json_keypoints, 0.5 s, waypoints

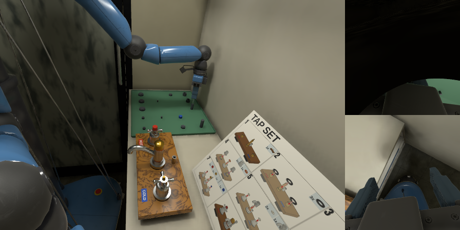R 344 -463 132, 18 -16 -97, -68 -73 0, 94. L 623 326 96, 0 0 -100, -26 -97 0, 28. Base. Camera 433 -507 511, 8 83 -56, 99 -2 11
{"right": {"points": [321.9, -443.0, 248.7, 382.7, -421.0, 132.7, 305.2, -504.6, 132.2]}, "left": {"points": [623.5, 326.1, 215.7, 617.1, 302.6, 95.8, 629.4, 349.1, 95.7]}, "base": [0.0, 0.0, 0.000]}

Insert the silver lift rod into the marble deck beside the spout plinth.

{"right": {"points": [321.6, -443.1, 248.8, 382.5, -421.0, 132.7, 305.0, -504.7, 132.2]}, "left": {"points": [623.8, 326.2, 219.9, 620.1, 312.7, 99.9, 626.8, 339.0, 99.8]}, "base": [-0.1, 0.1, 0.000]}
